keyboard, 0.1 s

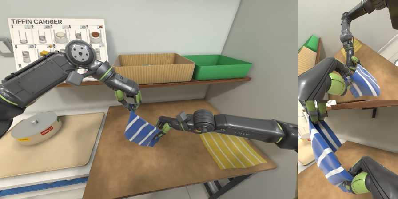R 27 405 293, -58 77 -25, -43 -3 90, 0, tips 15 38 125, 24 48 125, 5 48 126, -10 43 56, -22 42 51. L -70 245 297, 5 100 5, -100 5 -3, 0, tips 17 -44 122, 23 -57 125, 6 -53 124, -10 -43 56, -22 -42 51. Base. Head -9 34. Camera 1315, 0 57 82, 100 0 0

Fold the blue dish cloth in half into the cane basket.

R> d5 r4 w2 i1 e1 l1 L> a1 f1 w1 q4
